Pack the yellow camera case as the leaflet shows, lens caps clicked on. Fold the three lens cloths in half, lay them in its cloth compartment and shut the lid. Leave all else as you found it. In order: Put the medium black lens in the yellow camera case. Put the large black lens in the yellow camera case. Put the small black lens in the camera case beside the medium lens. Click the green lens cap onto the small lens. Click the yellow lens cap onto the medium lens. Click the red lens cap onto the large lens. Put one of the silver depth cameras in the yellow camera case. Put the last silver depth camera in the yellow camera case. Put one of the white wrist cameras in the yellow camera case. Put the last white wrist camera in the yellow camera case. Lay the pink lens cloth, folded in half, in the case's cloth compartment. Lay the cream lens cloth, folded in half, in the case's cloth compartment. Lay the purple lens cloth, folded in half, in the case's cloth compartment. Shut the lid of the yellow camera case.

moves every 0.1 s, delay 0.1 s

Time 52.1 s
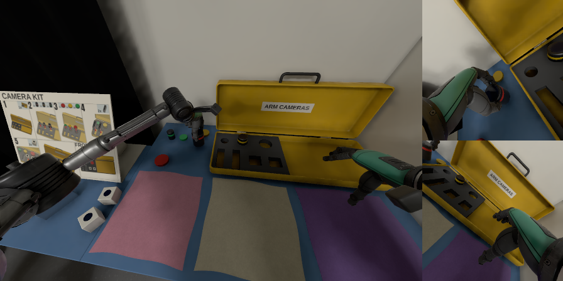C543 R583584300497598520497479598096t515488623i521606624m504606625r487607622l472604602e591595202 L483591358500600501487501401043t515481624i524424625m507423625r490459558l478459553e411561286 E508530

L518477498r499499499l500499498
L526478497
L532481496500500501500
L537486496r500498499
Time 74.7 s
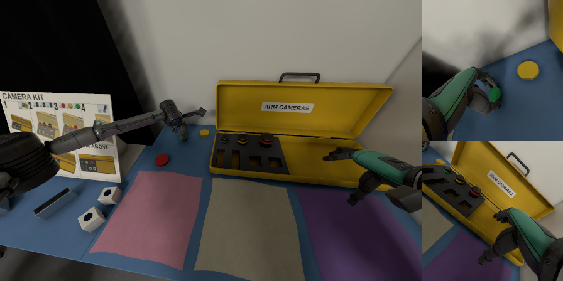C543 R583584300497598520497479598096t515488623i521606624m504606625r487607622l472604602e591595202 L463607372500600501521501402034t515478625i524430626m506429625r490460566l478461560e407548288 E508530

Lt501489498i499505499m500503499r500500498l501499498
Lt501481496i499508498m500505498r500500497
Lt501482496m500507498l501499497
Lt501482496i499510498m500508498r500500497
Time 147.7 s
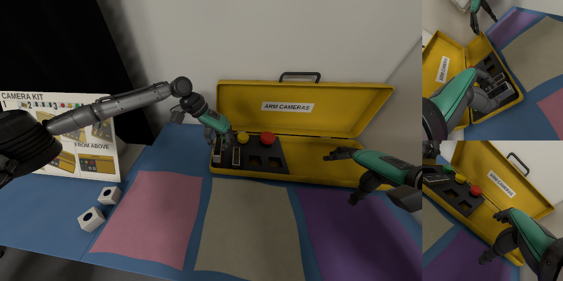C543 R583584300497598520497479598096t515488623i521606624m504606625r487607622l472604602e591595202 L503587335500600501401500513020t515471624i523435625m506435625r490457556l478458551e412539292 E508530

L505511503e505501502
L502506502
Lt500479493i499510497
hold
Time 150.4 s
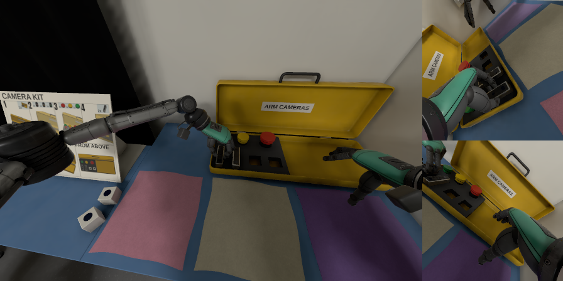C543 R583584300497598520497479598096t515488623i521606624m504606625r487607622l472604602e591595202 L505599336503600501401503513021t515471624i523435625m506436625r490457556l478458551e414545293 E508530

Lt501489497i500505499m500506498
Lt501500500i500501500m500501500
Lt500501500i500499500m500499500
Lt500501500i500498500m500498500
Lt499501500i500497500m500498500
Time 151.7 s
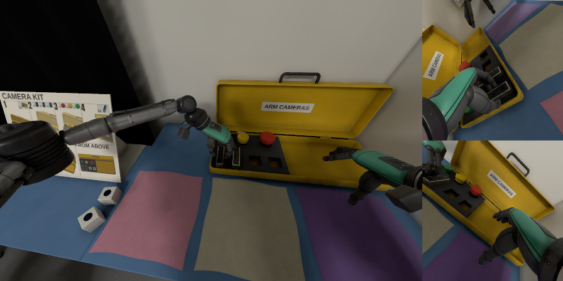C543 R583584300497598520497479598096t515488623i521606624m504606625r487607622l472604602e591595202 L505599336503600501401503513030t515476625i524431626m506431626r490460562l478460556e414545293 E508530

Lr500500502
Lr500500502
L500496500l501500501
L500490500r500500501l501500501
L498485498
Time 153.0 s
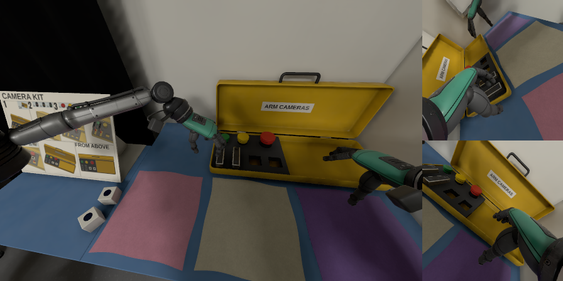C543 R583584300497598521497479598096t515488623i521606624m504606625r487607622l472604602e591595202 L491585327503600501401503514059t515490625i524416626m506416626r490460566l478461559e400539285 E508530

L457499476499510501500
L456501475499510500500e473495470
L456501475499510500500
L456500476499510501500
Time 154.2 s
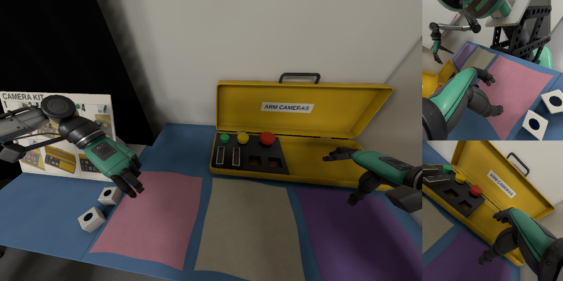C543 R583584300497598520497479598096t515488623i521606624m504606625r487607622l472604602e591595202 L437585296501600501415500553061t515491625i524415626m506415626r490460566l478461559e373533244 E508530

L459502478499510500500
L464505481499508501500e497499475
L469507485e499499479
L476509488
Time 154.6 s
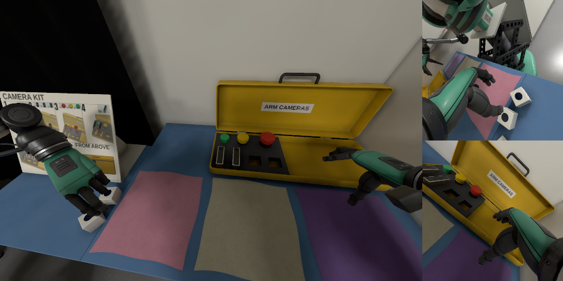C543 R583584300497598521497479598096t515488623i521606624m504606625r487607622l472604602e591595202 L420587287501600501423500564061t515491625i524415626m506415626r490460566l478461559e372530231 E508530

L481511491
L487512494
L492512496
L496512498
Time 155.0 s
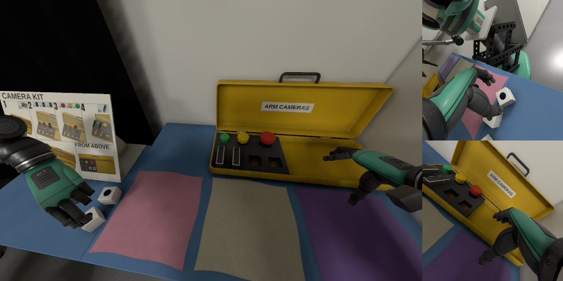C543 R583584300497598521497479598096t515488623i521606624m504606625r487607622l472604602e591595202 L412591283500600500424500564061t515491625i524415626m506415626r490460566l478461559e372529225 E508530

L498512499
L499509500
L500504500
hold
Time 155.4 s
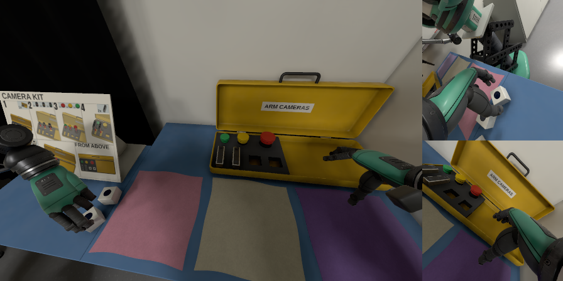C543 R583584300497598520497479598096t515488623i521606624m504606625r487607622l472604602e591595202 L411595282500600500424500565061t515491625i524415626m506415626r490460566l478461559e372529225 E508530

hold
L500500500
hold
hold
L500500500
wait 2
L501503501
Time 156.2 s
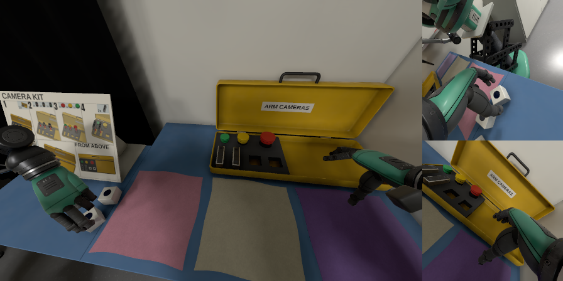C543 R583584300497598520497479598096t515488623i521606624m504606625r487607622l472604602e591595202 L411596282500600500424500565061t515491625i524415626m506415626r490460566l478461559e372529225 E508530

L502506501500499500500
L502508500
L501508500
L501508500
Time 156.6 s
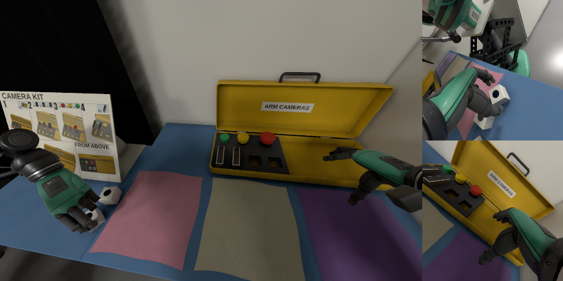C543 R583584300497598520497479598096t515488623i521606624m504606625r487607622l472604602e591595202 L411598282500600500423500564061t515491625i524415626m506415626r490460566l478461559e372529226 E508530

L500507500
L500505500
hold
hold
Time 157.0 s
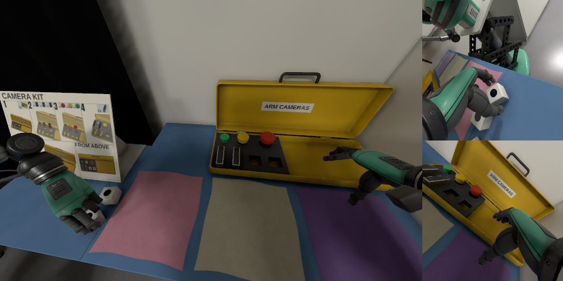C543 R583584300497598520497479598096t515488623i521606624m504606625r487607622l472604602e591595202 L411601283500600500423500564061t515491625i524415626m506415626r490460566l478461559e372529227 E508530

Lt500498500i500502500m500503500
Lt500496500i500504500m500506500
Li500504500
Lt500497500i500505500m500506500
Lt500496500i500505500m500506500
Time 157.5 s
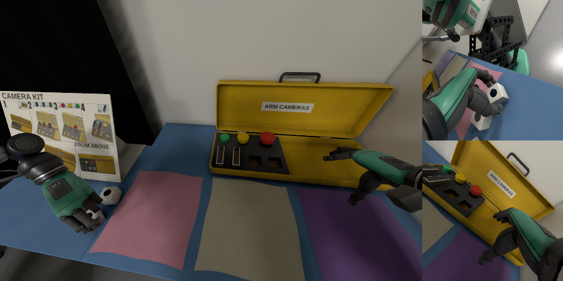C543 R583584300497598520497479598096t515488623i521606624m504606625r487607622l472604602e591595202 L411601282500600500423500564053t515488625i524419626m506421626r490460566l478461559e372529227 E508530

Li500505500m500506500
Lt500496500i500505500m500506500
Lt500496500i500505500m500506500
Lt500496500i500506500m500502500
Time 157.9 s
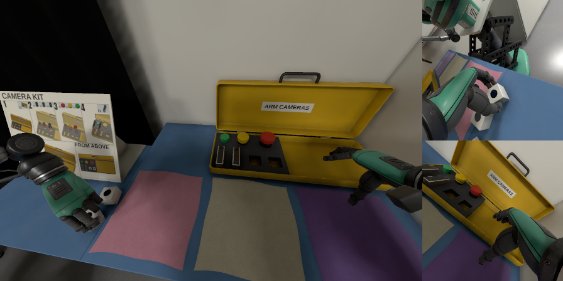C543 R583584300497598520497479598096t515488623i521606624m504606625r487607622l472604602e591595202 L411601282500600500423500564043t515484625i524425626m506428626r490460566l478461559e372529227 E508530

Lt500499500i500506500m500500499
Li500506500
Lt500491498i500504499m500506498
Lt501481496i499507498m500510497r500500497l501500498
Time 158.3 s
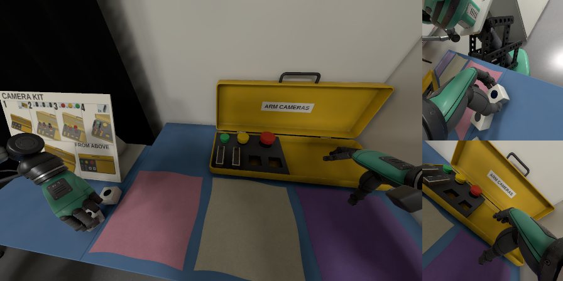C543 R583584300497598520497479598096t515488623i521606624m504606625r487607622l472604602e591595202 L411601282500600500423500564040t515484625i524430626m506428625r490460566l478461559e372529227 E508530

Lt502473494i498510497m500513497
Lt502475494m500512496r500500497l501499497
Li499511497m500513496r500500497l501499497
hold
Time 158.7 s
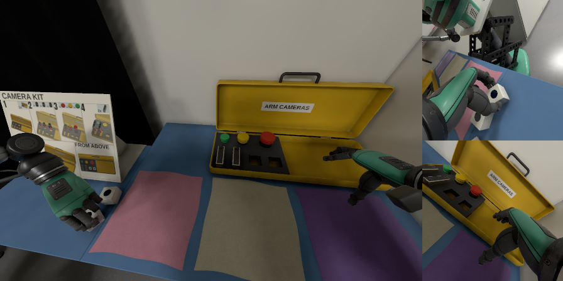C543 R583584300497598520497479598096t515488623i521606624m504606625r487607622l472604602e591595202 L411601282500600500423500564037t515481624i523429625m506430625r490460563l479461557e372529227 E508530

Lr500500497l500500498
Lr500500497l500500498
L500498499
L500491499r500499497l500499498
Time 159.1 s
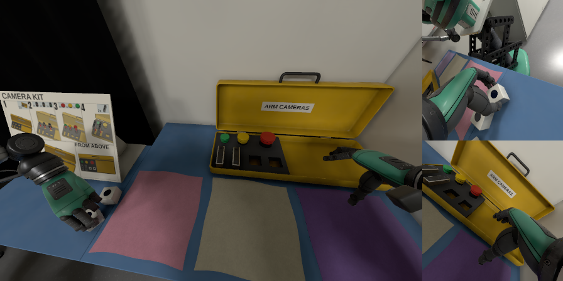C543 R583584300497598520497479598096t515488623i521606624m504606625r487607622l472604602e591595202 L411601282500600500423500564036t515481624i524430625m507430625r490460559l479460554e372529227 E508530

L500484500
L503480501
L506481501t502476494m499513496r500499499l500499499
L512482502
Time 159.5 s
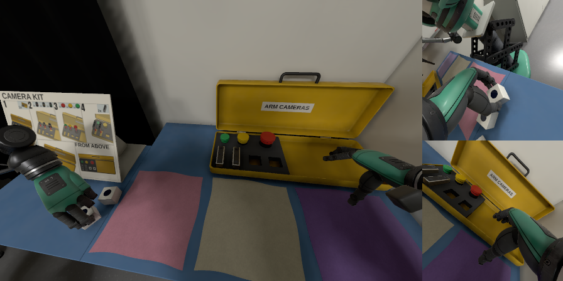C543 R583584300497598521497479598096t515488623i521606624m504606625r487607622l472604602e591595202 L412595283500600500423500564036t515481624i524430625m507430625r490459557l479459552e372529226 E508530

L517484502
L523485503r499499499l500499499
L526486504
L528488506
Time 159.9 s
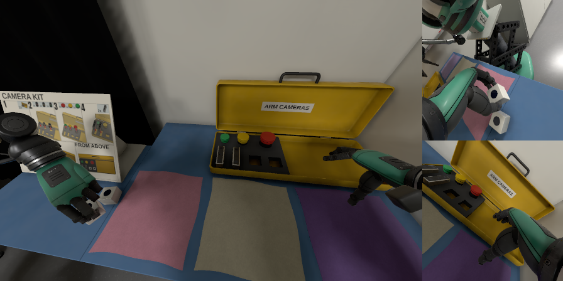C543 R583584300497598520497479598096t515488623i521606624m504606625r487607622l472604602e591595202 L420588284500600500423500564036t515481624i524430625m507430625r490458556l478458551e372529228 E508530

L531490508500499500500
L535492511500496500500
L539494514500493500500
L542497517501492499500
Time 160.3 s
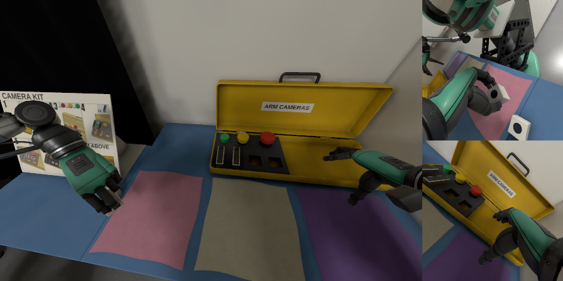C543 R583584300497598520497479598096t515488623i521606624m504606625r487607622l472604602e591595202 L434584288499600500421500561036t515481624i524430625m507430625r490458556l478458551e372531236 E508530

L544499518501491499500
L545499519500491500500
L545499519500491500500e513506537
L545499520501491500500e515504536
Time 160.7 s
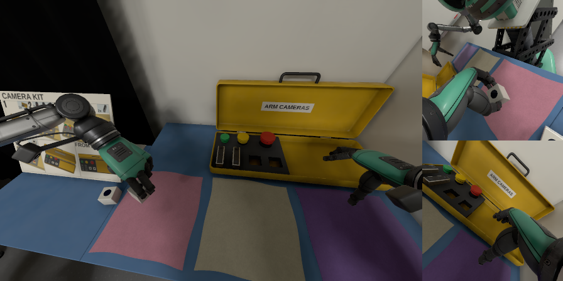C543 R583584300497598520497479598096t515488623i521606624m504606625r487607622l472604602e591595202 L452584296499600499414500551036t515481624i524430625m507430625r490458556l478458551e376535251 E508530

L545499520501491500500e517504535
L545499519501491499500e520506534
L545499520501490499500e522504533
L545499520501490500500
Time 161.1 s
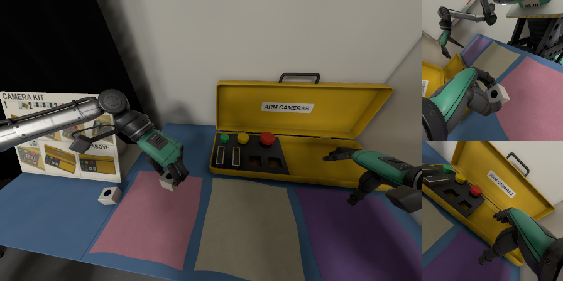C543 R583584300497598520497479598096t515488623i521606624m504606625r487607622l472604602e591595202 L473584305500600500407500537036t515481624i524430625m507430625r490458556l478458551e385537270 E508530

L545499520501491500500
L545499520501491500500
L545499520501491500500
L545499519501491499500e531498526
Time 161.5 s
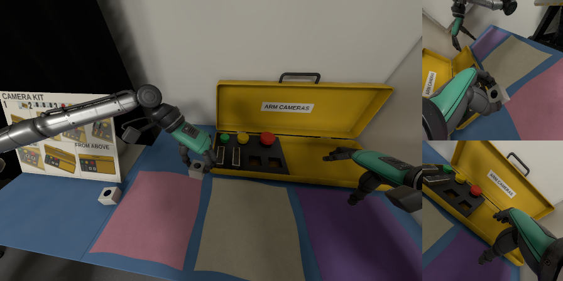C543 R583584300497598520497479598096t515488623i521606624m504606625r487607622l472604602e591595202 L490583313499600499404500527036t515481624i524430625m507430625r490458556l478458551e394538280 E508530

L545500520501491499500e533497524
L545501520501493500500e536499523
L545502519e539500521
L545503519501498499500e541501519
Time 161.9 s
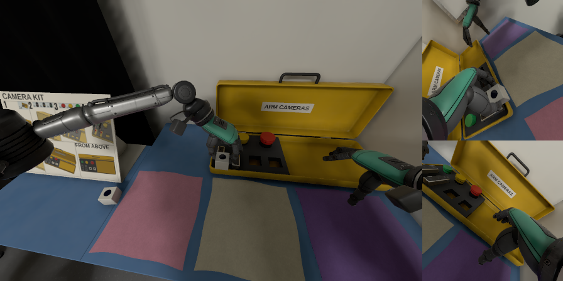C543 R583584300497598520497479598096t515488623i521606624m504606625r487607622l472604602e591595202 L509583321500600499401500516036t515481624i524430625m507430625r490458556l478458551e409538291 E508530

L544503519502498499500e541501516
L541505518501498499500e540502512
L538505516501498499500e537502509
L531506512e531502506
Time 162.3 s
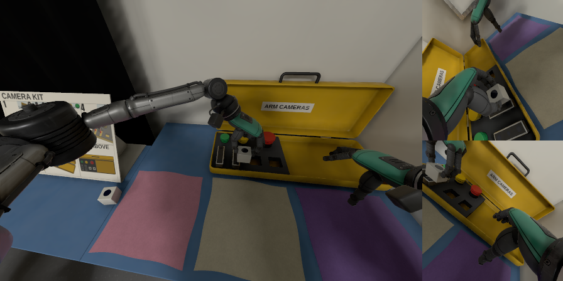C543 R583584300497598520497479598096t515488623i521606624m504606625r487607622l472604602e591596202 L527585328501600499401501514036t515481624i524430625m507430625r490458556l478458551e427539298 E508530

L523508509
L515508507
L510509504
L506508502
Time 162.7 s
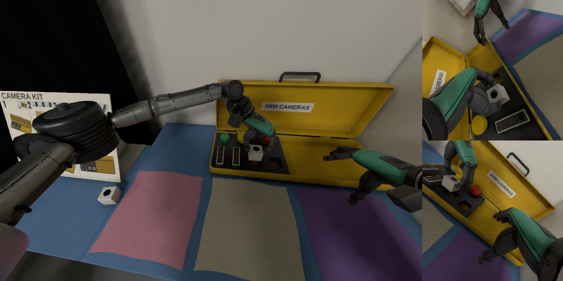C543 R583584300497598520497479598096t515488623i521606624m504606625r487607622l472604602e591595202 L536588332501600500401501513036t515481624i524430625m507430625r490458556l478458551e438539300 E508530

L504507501t503476495m499514495r500499500
L502507501
L500507500
hold
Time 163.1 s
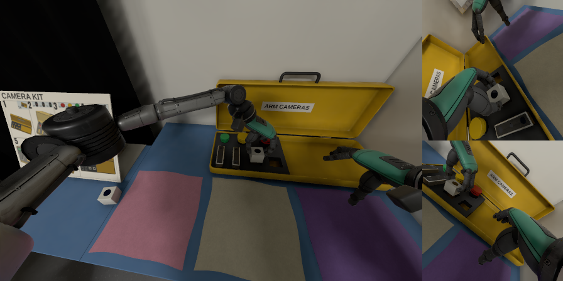C543 R583584300497598520497479598096t515488623i521606624m504606625r487607622l472604602e591595202 L537592332501600500401501513036t517482625i524430625m506431625r490457556l478458551e440542300 E508530

hold
hold
Lt501475494m500512495
L500500500
L501501500502503500500
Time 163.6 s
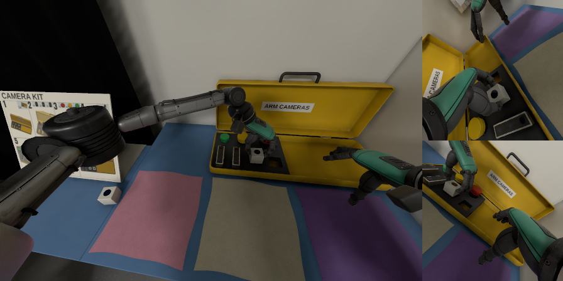C543 R583584300497598520497479598096t515488623i521606624m504606625r487607622l472604602e591595202 L537592332501600500401501513036t517482625i524430625m506431625r490457556l478458551e440542300 E508530

L501502500503505499500
L501503500502504499500
L500503500t500475494
L500504500
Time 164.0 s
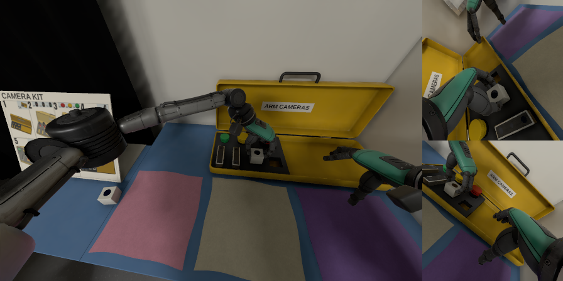C543 R583584300497598520497479598096t515488623i521606624m504606625r487607622l472604602e591595202 L538593332502600503402501518036t517482625i524430625m506431625r490457556l478458551e440543300 E508530

L500505500
L500505500
L500505500
L500506500
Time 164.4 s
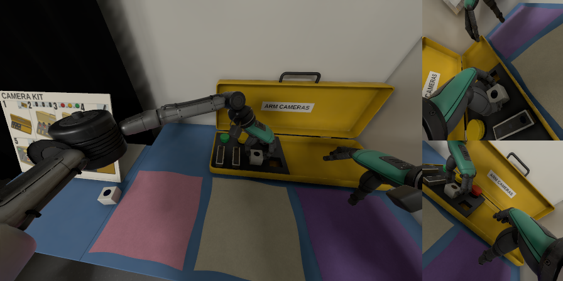C543 R583584300497598520497479598096t515488623i521606624m504606625r487607622l472604602e591595202 L538596333502600503402501518036t516482625i524430625m506431625r490457556l478458551e441544300 E508530

L500508500
L500508500
L500507500
L500504500
